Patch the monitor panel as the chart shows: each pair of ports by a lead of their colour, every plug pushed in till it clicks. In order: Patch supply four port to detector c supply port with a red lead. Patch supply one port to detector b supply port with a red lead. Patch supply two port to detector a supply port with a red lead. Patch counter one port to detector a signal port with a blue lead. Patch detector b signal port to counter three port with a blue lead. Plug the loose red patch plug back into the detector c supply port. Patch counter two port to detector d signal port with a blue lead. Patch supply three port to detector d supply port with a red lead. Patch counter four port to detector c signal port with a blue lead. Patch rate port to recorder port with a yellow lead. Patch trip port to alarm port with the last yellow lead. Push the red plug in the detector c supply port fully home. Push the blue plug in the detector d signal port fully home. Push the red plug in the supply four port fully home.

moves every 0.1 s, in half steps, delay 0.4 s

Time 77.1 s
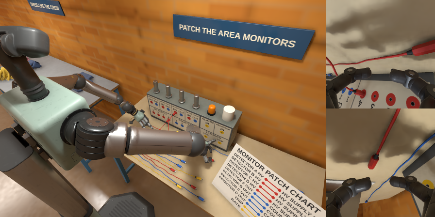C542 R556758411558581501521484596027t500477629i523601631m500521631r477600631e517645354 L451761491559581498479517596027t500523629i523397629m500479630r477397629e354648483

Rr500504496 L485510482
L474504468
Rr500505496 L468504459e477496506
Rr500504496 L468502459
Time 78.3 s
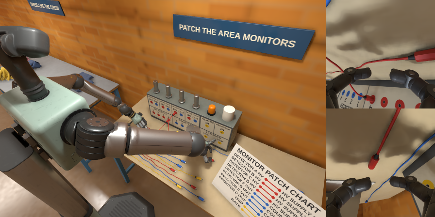C542 R556758411559581501521484596027t500477629i523601631m500521631r477601631e517645354 L447760485559581496483517597027t500523629i523397629m500479630r477397629e351648484

Rr500503496 L492492503502448500500
Rr500504496 L492492503502448500500
Rr500504495 L490492502502448500500
L490492504502448500500
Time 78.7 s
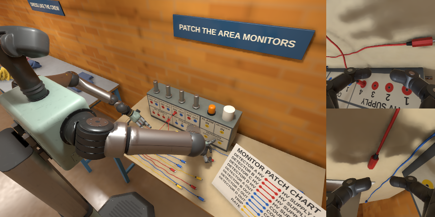C542 R556757411559581501521484596027t500477629i523601631m500521631r477600631e517645354 L445752485557581512457517589027t500523629i523397629m500479630r477397629e344644486

Rr500505495 L492494503500448500500
Rr500505494 L490494504500448500500
Rr500505494 L490492504502446500500e524538475
Rr500505493 L490492504502446500500
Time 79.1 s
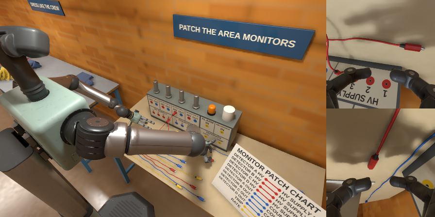C542 R556757411558581501521484596027t500477629i523601631m500521631r477600631e517645354 L443750487548581534427516566027t500523629i523397629m500479630r477397629e344649483

Rr500505493 L490494504500448502500
Rr500506492 L490494504500448502500
Rr500506492 L490492504500448500500
Rr500507491 L490492504500448500500
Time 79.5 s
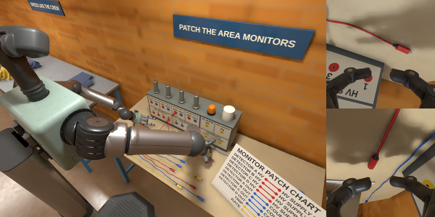C542 R556757411558581501521484597027t500477629i523601631m500521631r477600631e517645354 L441749488532581550407517532027t500523629i523397629m500479630r477397629e347656479

Rr500508490 L489494504500448502500
Rr500509489 L489494504502448502500
Rr500509488 L490500504502448500500
Rr500510487 L493508505502448500500
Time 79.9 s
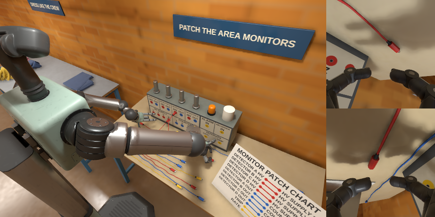C542 R556758411558581501521484597027t500477629i523601631m500521631r477601631e517645354 L439747490510581558402517494027t500523629i523397629m500479630r477397629e351669469

Rr500510487 L495526509500450502500
Rr500509487 L502540512500454500500
Rr500509487 L504540511502466500500
Rr500509487 L502534510502476500500
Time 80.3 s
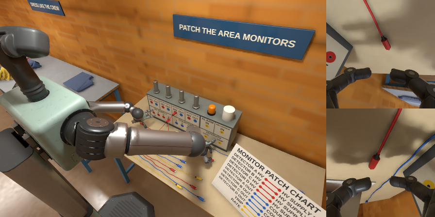C542 R556758410558581500521484597027t500477629i523601630m500521631r477603629e517645354 L436747491486581557412516456027t500523629i523397629m500479630r477397629e358678457

Rr500509487 L499518506500488498500
Rr500509487 L498504500500496498500
Rr500509487
Rr500509487
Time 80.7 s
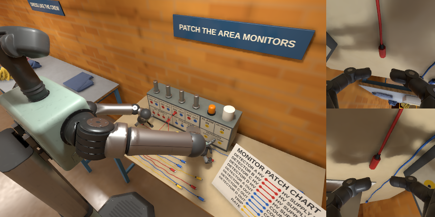C542 R556758410558581501521484597027t500477629i523601630m500521631r477605627e517645353 L437756493469580550429515431027t500523629i523397629m500479630r477397629e371678451

Rr500509487
Rr500509487
Rr500509487 L498500500
Rr500509487 L498500502
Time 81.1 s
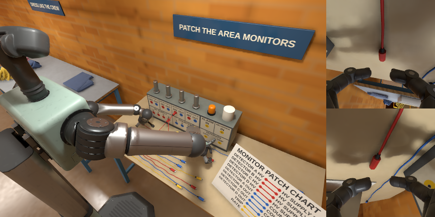C542 R556758410558581501521484597027t500477629i523601630m500521631r477605626e517645353 L437757493467581549432516429027t500523629i523397629m500479630r477397629e374677451

Rr500509487 L498500502
Rr500509487
Rr500509487
Rr500509487
R497500509r500509487 L498500500500506500500
R495508509500500498500r500509487 L498506502500514500500
